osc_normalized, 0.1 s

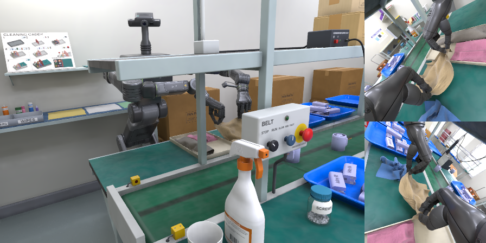R 498 169 101, 5 5 -100, 67 74 7, 0, tips 17 34 124, 24 50 125, 8 46 125, -10 43 56, -22 42 51. L 496 327 103, 5 -4 -100, -77 64 -7, 0, tips 15 -36 125, 24 -46 124, 8 -49 126, -10 -43 56, -22 -42 51. Base. Camera 1482 -620 461, -83 49 -27, 51 86 -5

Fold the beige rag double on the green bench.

[-0.003, 0.001, 0.018, -0.001, 0.001, 0.007, 1.00, 0.000, 0.000, 0.000, 0.000, 0.000, 0.000, 0.000, 0.000, 0.000, 0.000, 0.000, 0.000, 0.000, 0.000, 0.000, 0.000, 0.003, 0.018, 0.000, 0.000, 0.000, 1.00, 0.000, 0.000, 0.000, 0.000, 0.000, 0.000, 0.000, 0.000, 0.000, 0.000, 0.000, 0.000, 0.000, 0.000, 0.000, 0.000, 0.000, 0.000]
